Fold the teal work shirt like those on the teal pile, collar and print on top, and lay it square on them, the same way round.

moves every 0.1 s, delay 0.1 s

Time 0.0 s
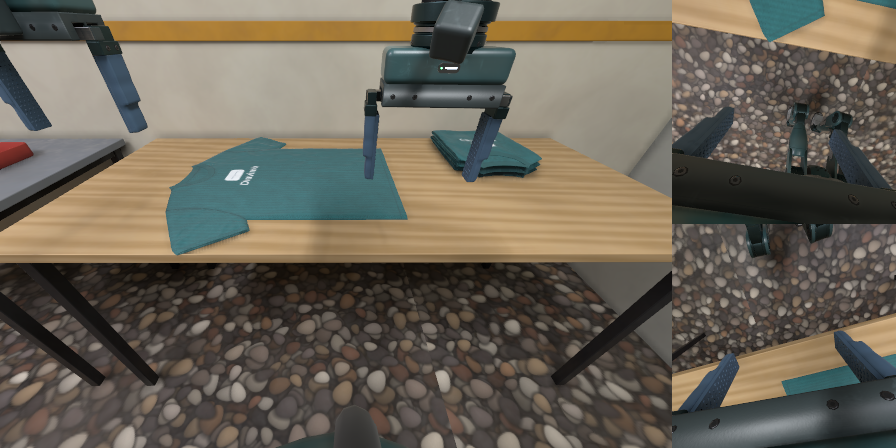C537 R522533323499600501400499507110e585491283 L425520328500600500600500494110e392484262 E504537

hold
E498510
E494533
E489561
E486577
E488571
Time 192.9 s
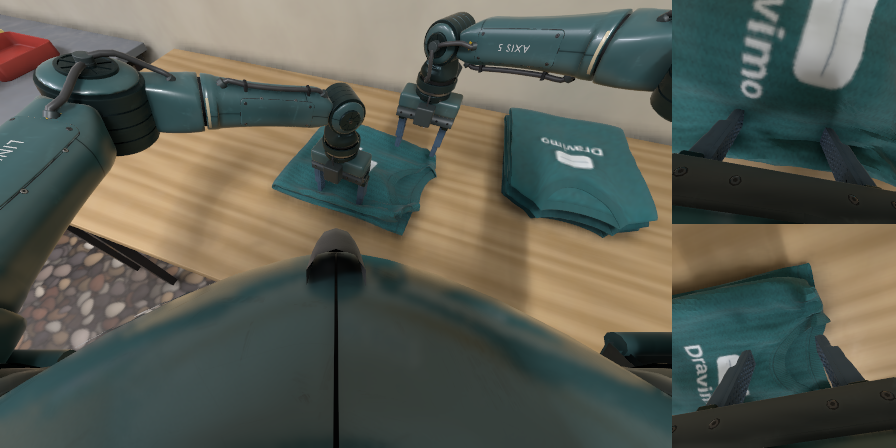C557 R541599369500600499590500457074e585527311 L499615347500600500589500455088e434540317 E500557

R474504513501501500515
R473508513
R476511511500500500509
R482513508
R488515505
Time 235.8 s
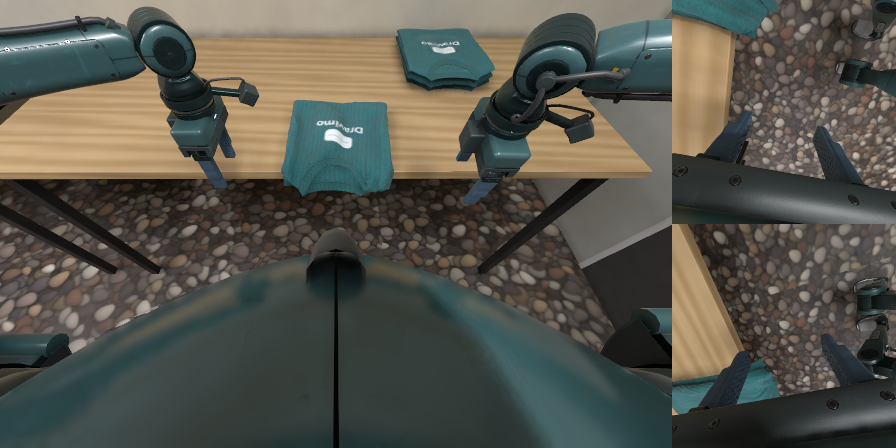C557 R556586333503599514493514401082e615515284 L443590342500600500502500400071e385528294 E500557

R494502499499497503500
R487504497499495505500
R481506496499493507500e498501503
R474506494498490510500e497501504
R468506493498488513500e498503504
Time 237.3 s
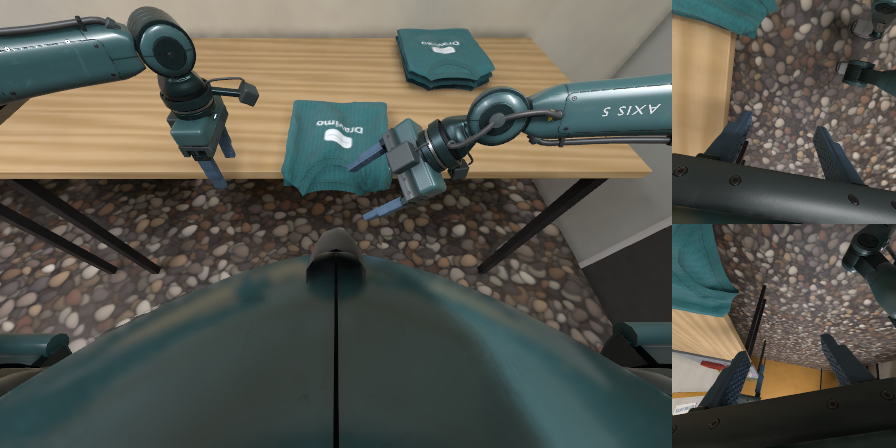C557 R504583324426567504527536411082e610523293 L443590342500600500502500400071e385528294 E500557

R468476514514506525500e495514507
R475478520515511522500
R484482525516515518500e494517507
R492488527515518513500e494518507
R501494530514522508500e493518506
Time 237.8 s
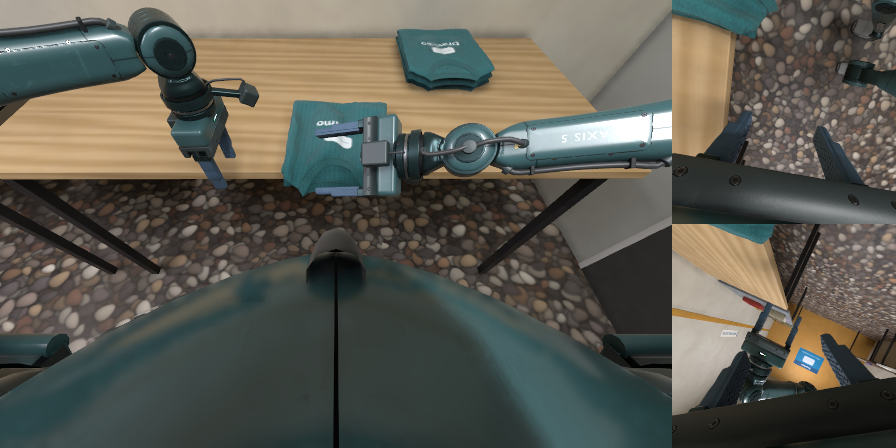C557 R488572332408528528496563423082e607531297 L443590342500600500502500400071e385528294 E500557

R509501531513524503500e494518505
R516508530511525498500e493516505
R522515527509525494500e493517504
R526521523507525490500e493517504
R529525518505524486500e492516504
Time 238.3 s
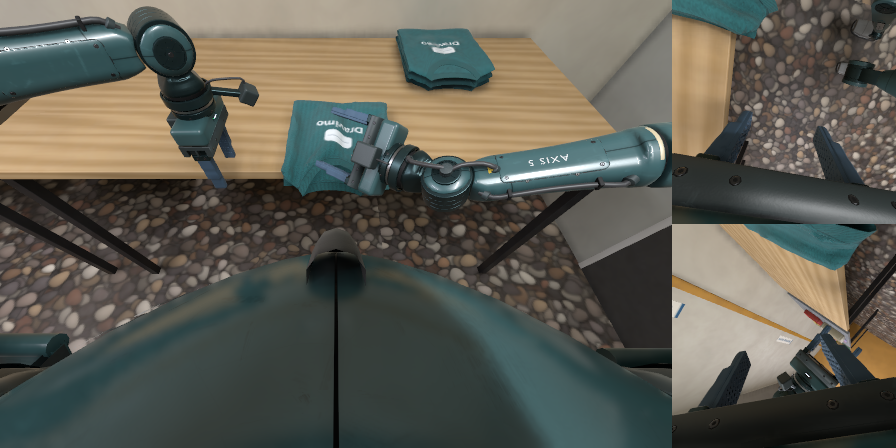C557 R494574347428515567466577446082e603540299 L443590342500600500502500400071e385528294 E500557

R531526512502522483500e493514503
R533528506500520481500e494513502
R532528502498518480500e494513502
R531527498497516480500e493512502
R529525494496514481500e494512501
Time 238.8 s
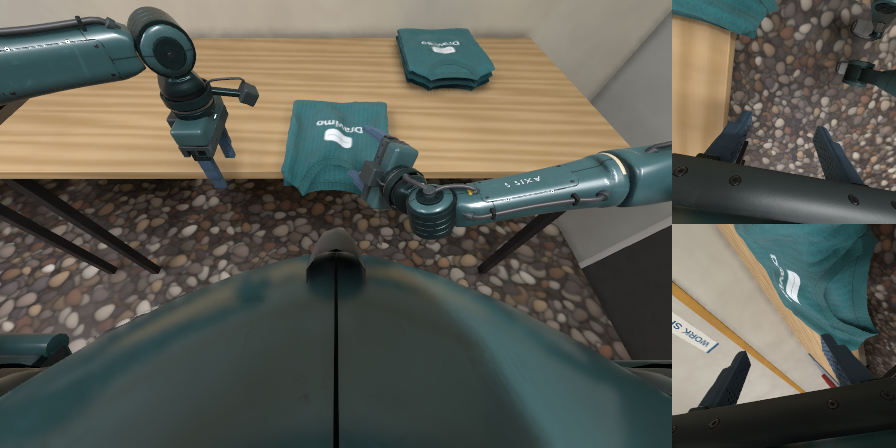C557 R511589352468531590476589461082e600548301 L443590342500600500502500400071e385528294 E500557

R526522492496511482500e495512500
R522519492495509484500e495509501
R519515492495507487500e495506501
R515511493496505489500e497505500
R511509494497504492500
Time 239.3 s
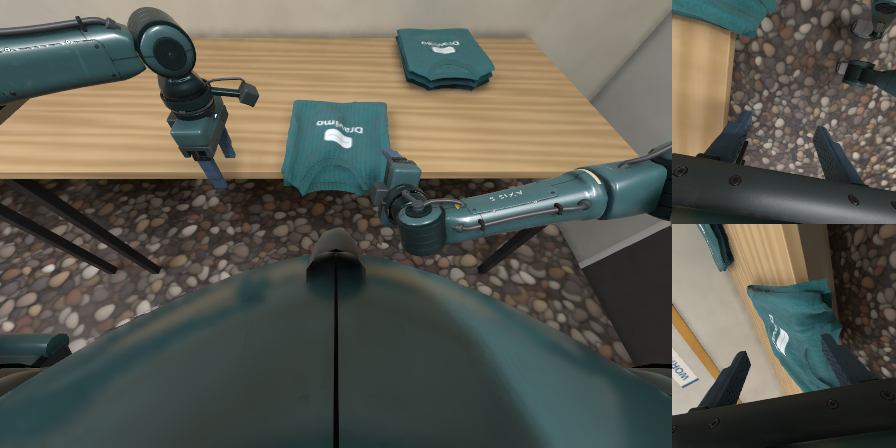C557 R523598349493542590494590457082e598552301 L443590342500600500502500400071e385528294 E500557

R507505496498503495500
R503502498
R500500500500500499500
R500500500
hold
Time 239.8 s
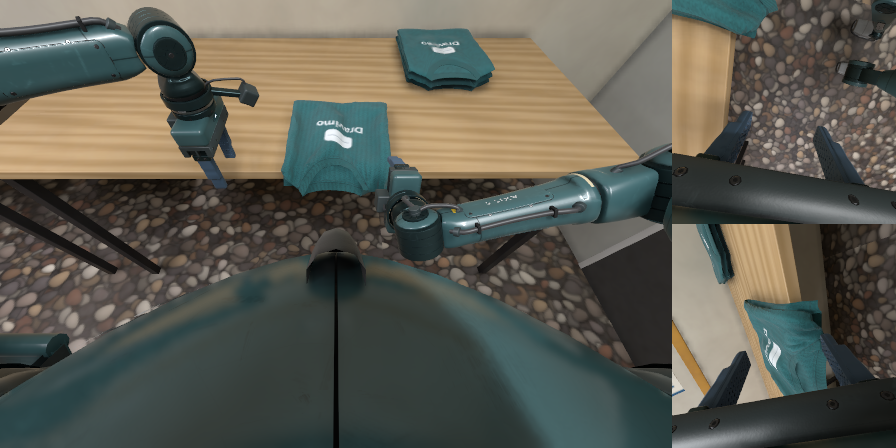C557 R526601347500545589500589455082e597553301 L443590342500600500502500400071e385528294 E500557

hold
R500501500 L502501500502500500500
R499502500501500500500 L505503500506500500500
R499503500502500500500 L509505500510500500500
R499503499503500500500 L512507500513500500503
R499504499504500500500 L513508500515501500500
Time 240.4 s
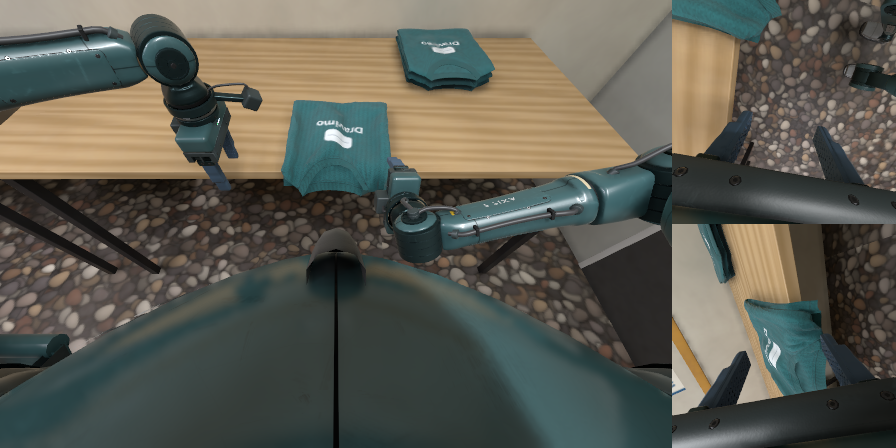C557 R526602347500544590500590456082e597554301 L445591342500600508502508400071e384529294 E500557

R499505499504500500500 L513508500516501500504
R499505500503500500500 L513508501516500500500
R498505500503500500500 L513509501516500500500
R498505499503500500500 L513509501515501500500
R499505499503500500500 L513509500515501500500
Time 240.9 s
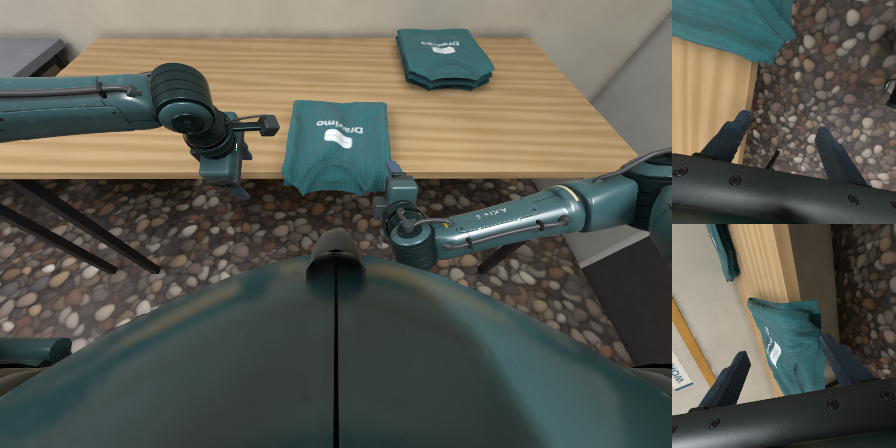C557 R525604347500538593500593462082e595558301 L452596343499593538501538407075e384533293 E500557

R499505499504500500500 L512509500516501500500
R499506499504500500500 L512510501516500500504e506510506
R498506499503500500500 L512509502516500500500
R499506499503500500500 L512509502516501500500
R499506499503500500500 L511509501516501500500
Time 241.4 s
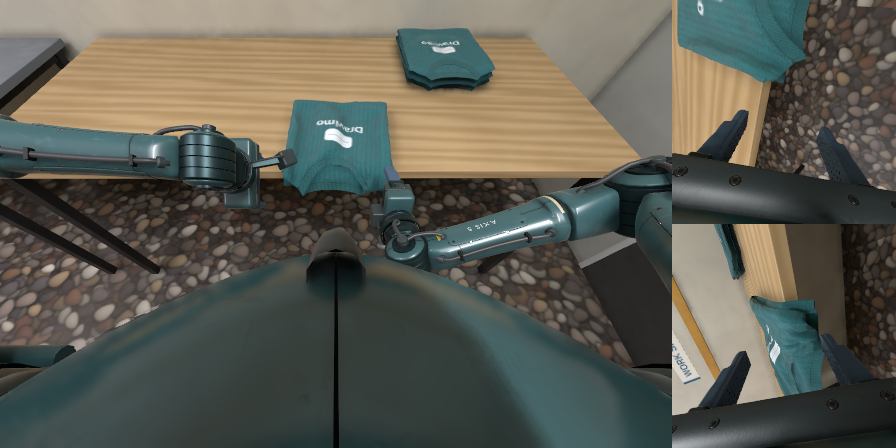C557 R524607346500533594500594467082e594560301 L458600343500580560501560420079e387537296 E500557

R498506499504500500500 L510510501516500500500
R498506499504500500500 L510510502516500500500
R499507499504500500500 L509510502516500500500
R499507498504500500500 L509510502516500500500
R498507498505500500500 L510511501516500500500
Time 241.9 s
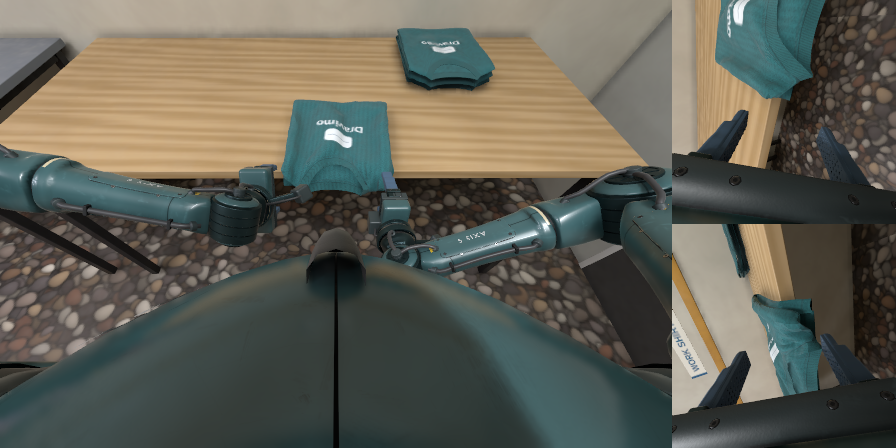C557 R524610346500526596500596474082e591564300 L463605344500560580500580440079e392548299 E500557

R498506499505500500500 L510512501516500500500e517522505
R499507499504500500500 L509512501516500500500e518521504
R499508498504500500500 L508512501516500500500e518521503
R499508498504500500500 L508513500516500500500
R498507499504500500500 L508512500515500500500
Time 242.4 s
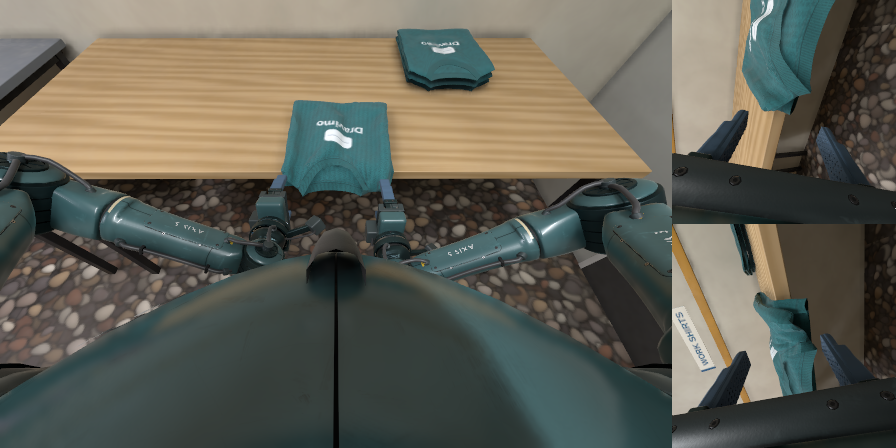C557 R523614345500518598500598482082e588569300 L468612344500535594500594465079e401560301 E500557

R498506499504500500500 L507510500513501500500
R499505499 L505508500510501500500e508519494
R500504499502500500500 L504506500507500500500e504518492
R500502500 L502504500504500500500e502512494
L501501500502500500500
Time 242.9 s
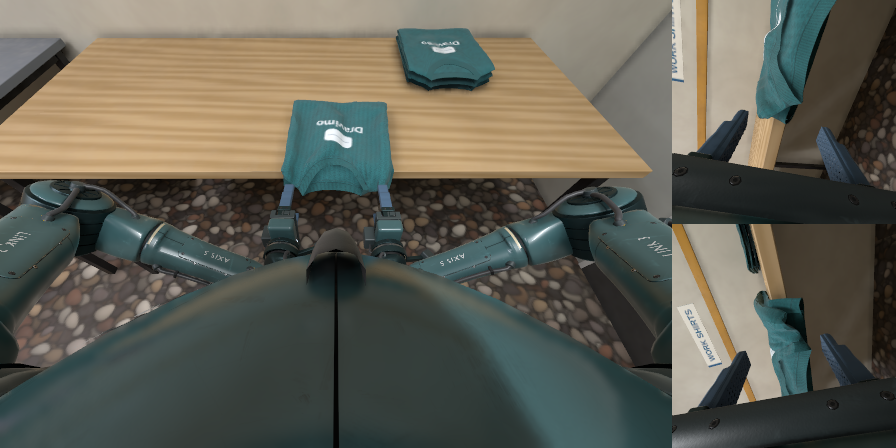C557 R522617344500512599500599488082e586572299 L471616344500514599500599486079e407571299 E500557

hold
hold
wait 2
L499500501
L499500502
hold
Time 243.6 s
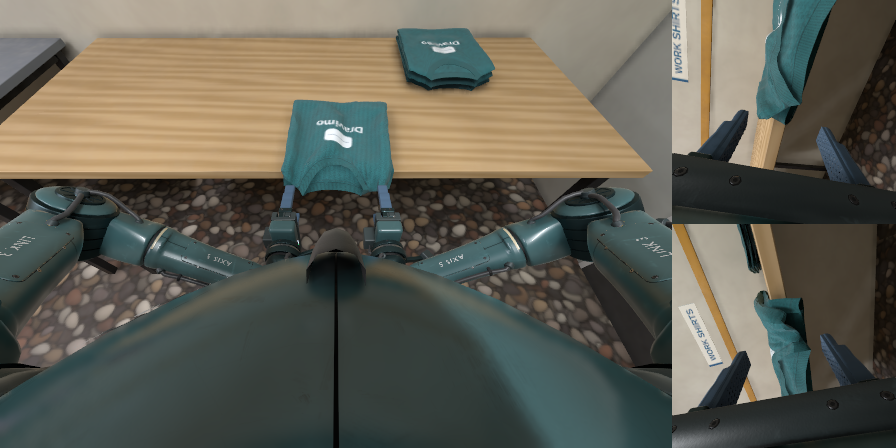C557 R522617344500512599500599488082e586572299 L471617344500512599500599488079e407571298 E500557

hold
hold
R501501504502500500506 L499501503502500500508
R503502508504500500518 L499502507504500500521
R504503512507499500500 L499504511507500500500
R504503514508499500510 L498504514508500500513
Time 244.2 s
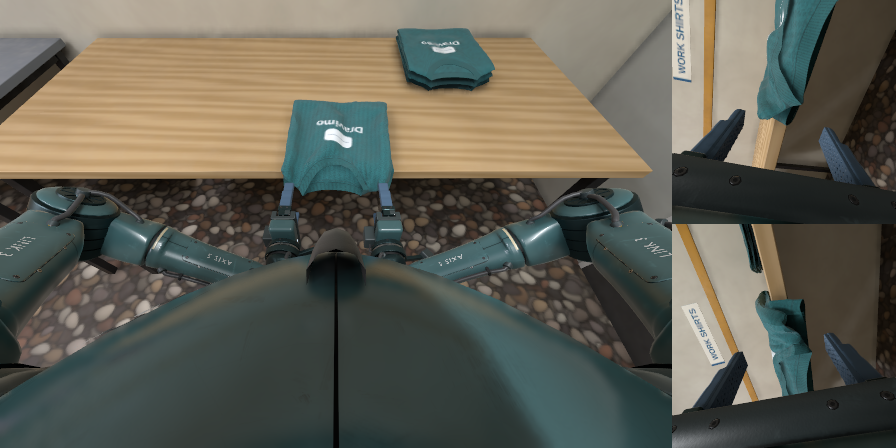C557 R523617346500509600500600491094e586572299 L471617346500509600500600491091e408572298 E500557

R502502516506500500500 L498502515506500500500
R501501516504500500500 L499500516504500500500
R500500516 L500500516
R500500517 L500500517
R500500517 L500500517e504495505
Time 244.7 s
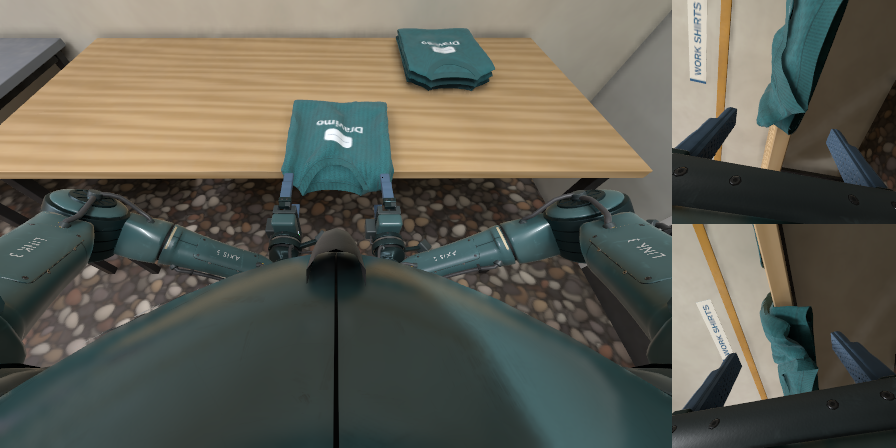C557 R524618354500500600500600500104e584573299 L470618354500500600500600500104e410573299 E500557

R500500517 L500500517
R500500517 L501500516
R500500517 L500500517
R500500517 L500500517
R500500517 L500500518
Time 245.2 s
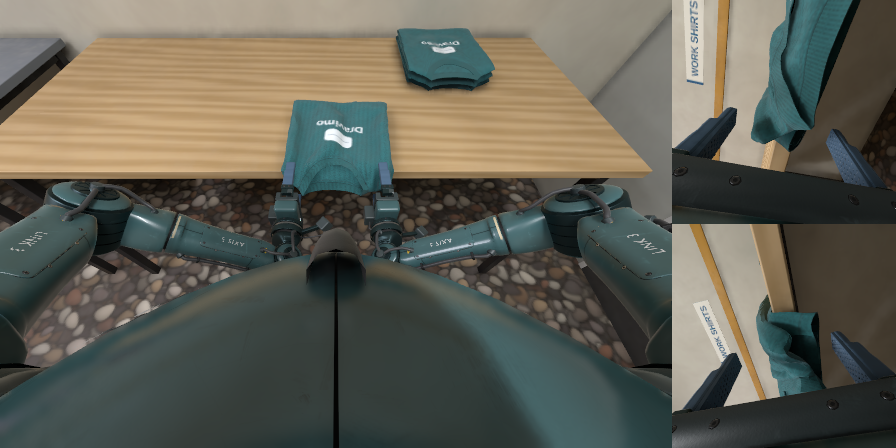C557 R524618363500500600500600500104e583572300 L471618362500500600500600500104e412571301 E500557

R500500516 L500500516
R500500513 L500500513
R501500510 L500500510
R500500507 L500500508
hold
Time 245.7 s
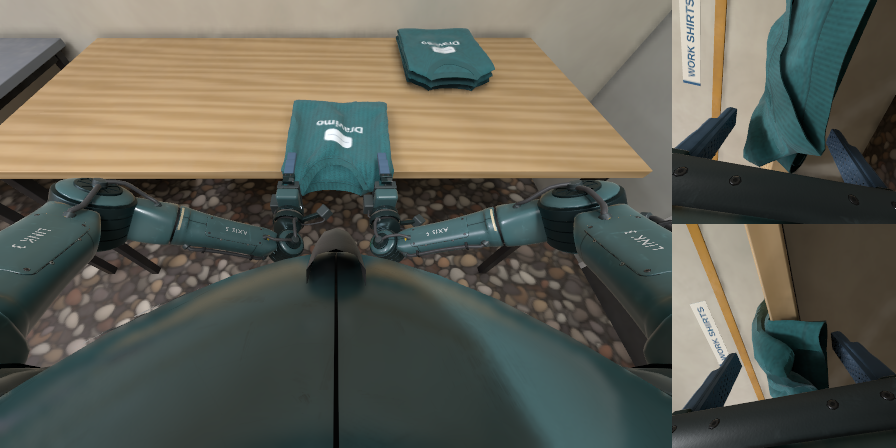C557 R524618370500500600500600500104e581571302 L470618370500500600500600500104e413571302 E500557

hold
R500500500
hold
R500500500500500500497 L500499500500500500497
R500498500e499496502 L500498500e501496503
R500497500500500500490 L500496500500500500493
